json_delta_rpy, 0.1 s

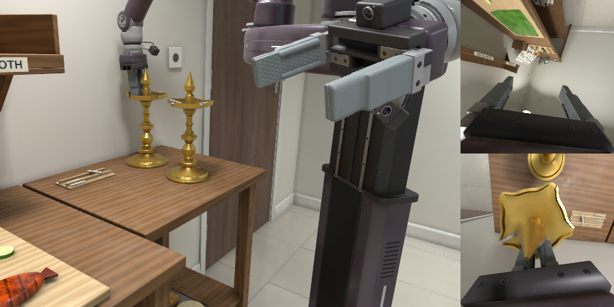R 360 -567 243, -6 4 -100, 57 82 0, 16. L 294 428 376, 94 13 -31, -18 98 -13, 94. Base. Camera 447 713 403, -31 -91 -28, -95 30 5

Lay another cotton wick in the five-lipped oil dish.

{"right": {"position": {"x": -0.8, "y": 0.1, "z": 0.1}, "grip": 0.22}}
